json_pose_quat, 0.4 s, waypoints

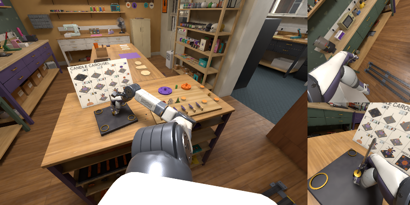R 412 -625 49, 24 30 -92, 83 -56 3, 11, tips 15 28 124, 15 65 125, 6 44 63, -10 41 57, -22 42 51. L 554 313 248, 0 0 -100, -100 0 0, 96, tips 15 12 123, 21 -106 124, 4 -106 125, -13 -107 122, -28 -104 102. Base. Head -81 37. Camera 63 -85 577, 13 -78 -61, -99 -16 0
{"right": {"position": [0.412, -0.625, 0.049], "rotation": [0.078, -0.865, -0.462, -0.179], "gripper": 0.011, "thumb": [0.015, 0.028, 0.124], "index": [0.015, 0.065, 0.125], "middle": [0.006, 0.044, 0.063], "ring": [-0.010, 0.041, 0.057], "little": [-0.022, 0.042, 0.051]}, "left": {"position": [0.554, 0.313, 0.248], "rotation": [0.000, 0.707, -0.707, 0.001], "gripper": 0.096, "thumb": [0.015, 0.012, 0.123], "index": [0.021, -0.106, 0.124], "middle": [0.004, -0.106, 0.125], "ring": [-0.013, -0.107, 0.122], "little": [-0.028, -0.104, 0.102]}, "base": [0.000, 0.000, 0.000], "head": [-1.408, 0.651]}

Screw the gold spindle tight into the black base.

{"right": {"position": [0.411, -0.625, 0.048], "rotation": [-0.003, -0.977, -0.073, -0.200], "gripper": 0.000, "thumb": [0.017, 0.049, 0.118], "index": [0.018, 0.045, 0.118], "middle": [0.006, 0.045, 0.063], "ring": [-0.010, 0.043, 0.056], "little": [-0.021, 0.042, 0.051]}, "left": {"position": [0.555, 0.313, 0.248], "rotation": [0.000, 0.707, -0.707, 0.000]}, "head": [-1.406, 0.652]}
